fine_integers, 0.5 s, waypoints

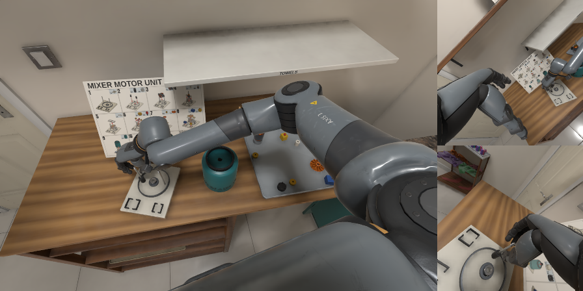R 524 127 1005, 1 4 -100, 44 90 4, 23, tips 17 27 124, 25 66 124, 6 66 124, -13 40 67. L 390 328 1486, 0 1 -100, -94 35 0, 96, tips 17 13 122, 29 -106 123, 6 -107 125, -18 -107 121. Base. Head -20 54. Camera 120 -25 1589, 56 -20 -80, -34 -94 0
52383,12710,100536,7105,30555,694,2276,1662,2712,12365,2527,6627,12438,560,6649,12438,-1311,4030,6663,38981,32825,148638,-17950,25723,83,9600,1690,1272,12194,2906,-10603,12347,560,-10695,12458,-1799,-10700,12100,0,0,0,-3433,9347

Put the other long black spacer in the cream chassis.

51564,6263,109230,9459,29969,437,2304,1662,2757,12381,2508,6623,12439,560,6643,12441,-1322,4041,6617,38966,32836,148653,-17949,25720,84,9600,1690,1271,12194,2906,-10603,12347,560,-10695,12458,-1799,-10700,12100,18,0,-2,-3431,9346
